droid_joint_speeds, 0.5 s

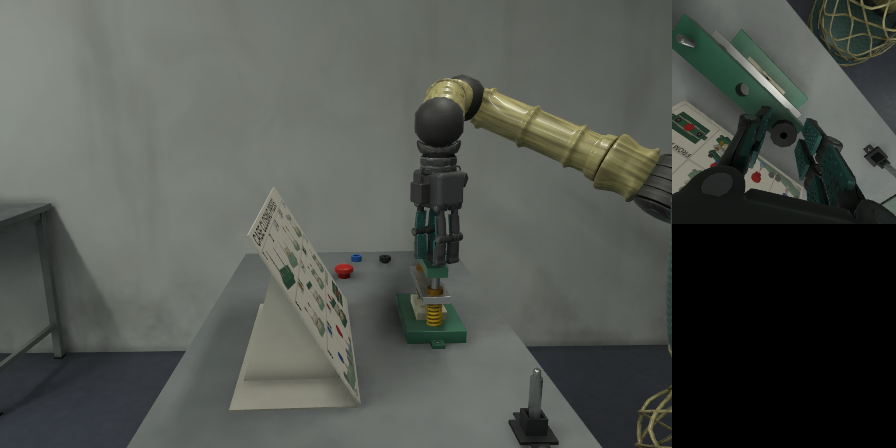R joints 121 43 72 116 112 84 -131, 632 -118 170, 0 0 -100, -33 95 0, 42. Torso joints 455. Camera 946 785 439, -14 -96 -22, -99 15 -2

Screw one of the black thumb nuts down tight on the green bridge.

[0.00, 0.00, 0.00, 0.00, 0.00, 0.00, -0.04, 0.89, 0.000]
